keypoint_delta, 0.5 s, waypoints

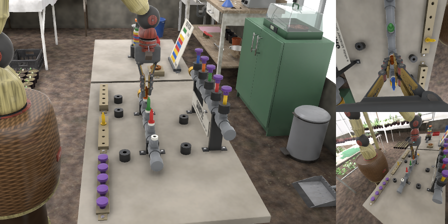R -60 569 1273, -1 100 0, -99 -1 -15, 9. Camera 697, 2 46 89, 100 -4 0

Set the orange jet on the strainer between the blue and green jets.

R500500501517500502483499497
